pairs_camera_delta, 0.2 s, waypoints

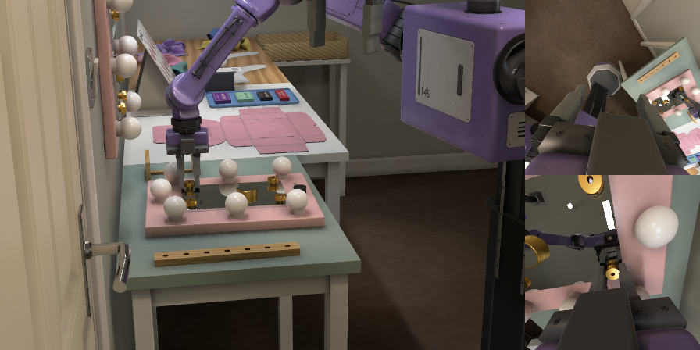R -170 15 1947, 2 95 31, -100 5 -9, 24. L 125 -206 1299, 2 95 31, -73 -20 65, 94. Base. Camera 662, -2 -95 -31

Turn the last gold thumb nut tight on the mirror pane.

R: position x=+1 y=-1 z=+0 rotation rx=+1.2 ry=+34.2 rz=+11.2 grip=-24 | L: position x=+0 y=+0 z=+0 | base forward=+0 left=+0 turn_left=+0.0
